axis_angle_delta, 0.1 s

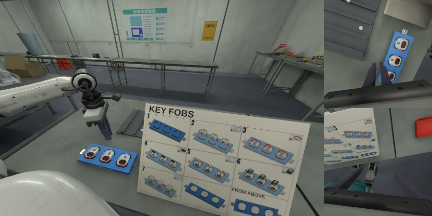R 300 -200 1072, 0 0 -100, 0 -100 0, 128. L 301 429 884, 1 0 -100, -71 -71 0, 15. Base. Camera 145 47 1264, 70 44 -57, 53 -85 0

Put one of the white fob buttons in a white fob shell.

right position: 0.0 0.0 0.0; rotation: -0.53 -0.84 0.11 0.1
left position: -4.6 1.7 -0.3; rotation: 0.04 0.19 0.98 3.6; gripper: 1.3
base: 0.0 0.0 0.0
